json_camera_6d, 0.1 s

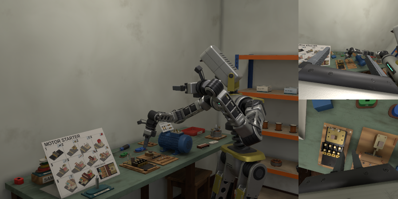R -25 301 2086, -25 95 20, 24 -13 96, 22. L 172 -60 1512, -47 -6 88, 88 -11 46, 110. Base. Camera 717, 0 -99 -14
{"right": {"position": [-0.025, 0.301, 2.086], "rotation": [-0.937, -0.291, 0.193, 0.240, -0.135, 0.961], "gripper": 0.022}, "left": {"position": [0.172, -0.060, 1.512], "rotation": [-0.067, -0.993, -0.099, 0.880, -0.106, 0.463], "gripper": 0.110}, "base": [0.000, 0.000, 0.000]}

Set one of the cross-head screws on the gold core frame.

{"right": {"position": [0.016, 0.305, 2.103], "rotation": [-0.924, -0.379, -0.047, 0.006, -0.137, 0.991], "gripper": 0.022}, "left": {"position": [0.172, -0.060, 1.513], "rotation": [-0.068, -0.993, -0.098, 0.880, -0.106, 0.464], "gripper": 0.110}, "base": [0.000, 0.000, 0.000]}
